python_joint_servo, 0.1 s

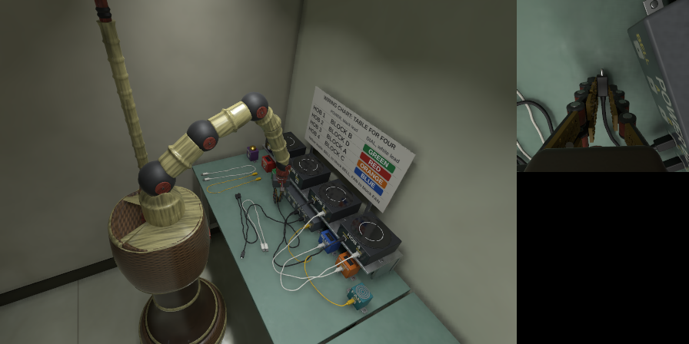R joints -16 56 6 93 7 22 -65, 628 189 39, 2 5 -100, 97 -26 0, 15. Torso joints 378. Base. Camera 124 -779 1164, 27 71 -65, 95 -30 7
arm.servo_j([-0.285, 0.982, 0.105, 1.632, 0.117, 0.389, -1.130])
arm.gripper.move(0.015)
torso.move(0.378)
base.move(0.000, 0.000, 0.000)

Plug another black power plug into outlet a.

arm.servo_j([-0.282, 0.969, 0.112, 1.642, 0.084, 0.372, -0.753])
arm.gripper.move(0.000)
